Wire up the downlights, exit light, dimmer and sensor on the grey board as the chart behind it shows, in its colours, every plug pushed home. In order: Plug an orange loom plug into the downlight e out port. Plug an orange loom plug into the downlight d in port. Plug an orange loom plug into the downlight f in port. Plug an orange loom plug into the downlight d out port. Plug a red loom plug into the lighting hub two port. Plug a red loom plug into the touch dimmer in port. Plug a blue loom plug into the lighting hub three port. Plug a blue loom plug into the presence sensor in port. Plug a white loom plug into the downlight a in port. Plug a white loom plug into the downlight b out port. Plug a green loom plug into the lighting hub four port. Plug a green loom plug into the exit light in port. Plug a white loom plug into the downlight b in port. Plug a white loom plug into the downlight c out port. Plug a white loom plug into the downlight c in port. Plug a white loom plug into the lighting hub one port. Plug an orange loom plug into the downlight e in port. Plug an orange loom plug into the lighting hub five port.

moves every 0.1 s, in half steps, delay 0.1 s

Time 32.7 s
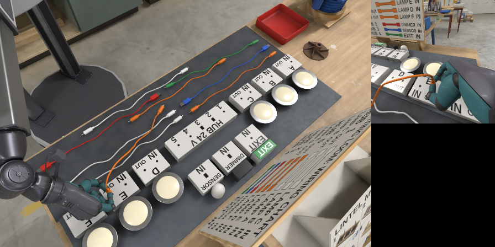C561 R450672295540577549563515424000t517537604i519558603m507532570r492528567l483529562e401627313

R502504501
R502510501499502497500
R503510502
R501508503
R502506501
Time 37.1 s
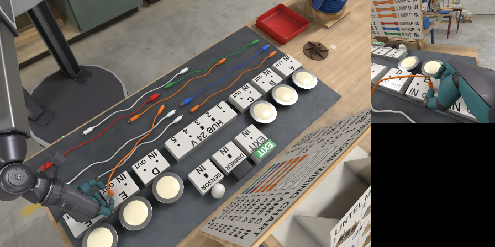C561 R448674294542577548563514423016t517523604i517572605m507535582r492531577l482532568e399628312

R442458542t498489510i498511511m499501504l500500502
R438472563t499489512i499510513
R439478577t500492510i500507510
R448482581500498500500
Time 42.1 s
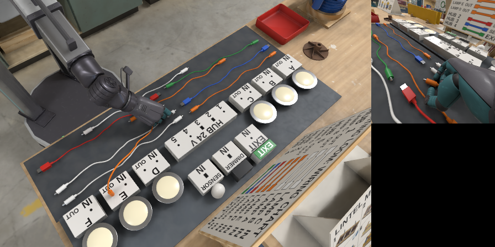C561 R478691369519590539590500456008t518528604i518567605m506536587r491531578l481532571e427638376

hold
Rt500501500
Rt500503500i500498500
Rt500505499i500495499
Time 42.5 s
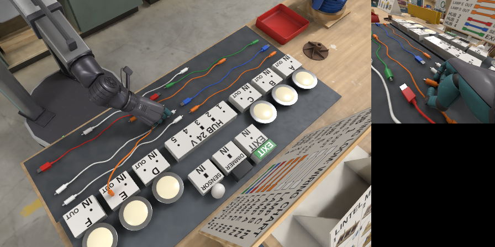C561 R478691369519590539590500456008t518528604i518567605m506536587r491531578l481532571e427638376

hold
Rt500504500i501495499
Ri501495499
Ri501495499
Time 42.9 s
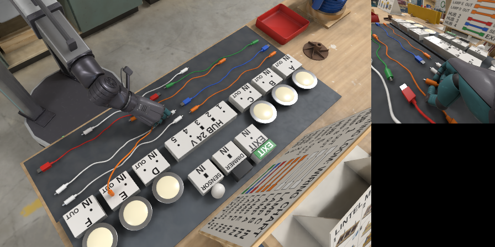C561 R478691369519590539590500456002t518532604i518562604m506536587r491531578l481532571e427638376

Rt499503500i500496499
Ri499500500
Rt500505497i501495497m500500499r501500498l501500499
Rt501511493i502489493m500499496r501499496l502500497
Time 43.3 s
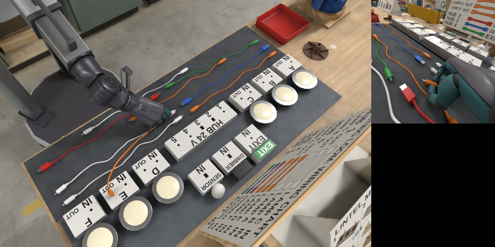C561 R478691369519590539590500456000t517534605i519558604m506536587r491531578l481532571e427638376

Rt502516490i503484489m501498496l502499496
Rt502517489i502485489m501498496r500499496l502499496
Rt502518488i500485489m500498496r500499496l502499496
Rm500498496r500499496l502500496
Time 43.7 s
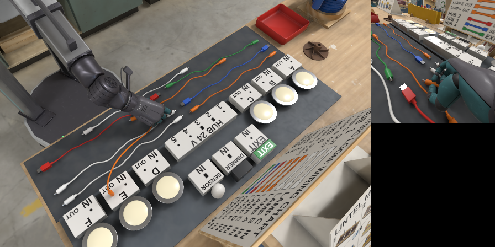C561 R478691369519590539590500456000t517536604i521556603m507534583r492530575l483531566e427638376

Rt502516489i503485489m500499496r500499496l501500496
Rt502518488i503484488m500499496r500499496l501499496
Rm500499496r500499496l500500497
R500504500m500499496r500499496l500500498
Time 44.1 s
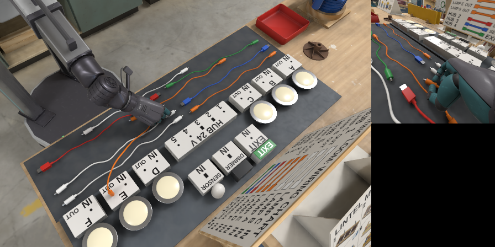C561 R478690369519590539590500456000t518536605i520556603m507532578r492529570l484530561e427638376

Ri503483488m500499496r500499496l500501498
hold
Rm500500497r500500497l500501499
hold
hold
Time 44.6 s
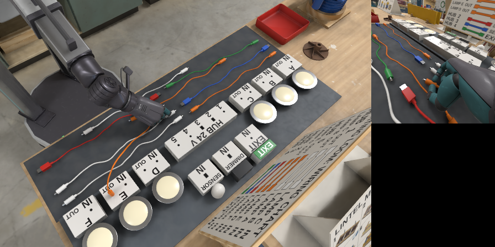C561 R478690369519590539590500456000t518536605i520556603m507531572r492528566l483531557e427638376

Rt502518487m500501499r500500498l501499504
hold
Rl501499504
Rl501499504
hold
Rl502500504
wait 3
R502500501
R502496501
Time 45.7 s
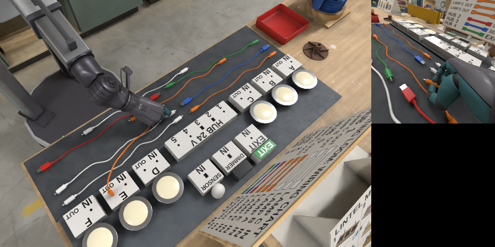C561 R478690369519590539590500456000t518536605i520556603m507532570r493528566l483529562e427638376

R501490498
R501482498
R500476500498500503500
R500470500493502507500
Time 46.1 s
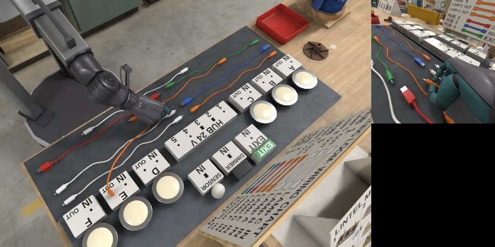C561 R478688369519590539590500456000t518536605i520556604m507532571r493528566l483529562e427636376

R499458497485504512500
R496450495480504516500
R489450488476504518500
R479458482473506520500
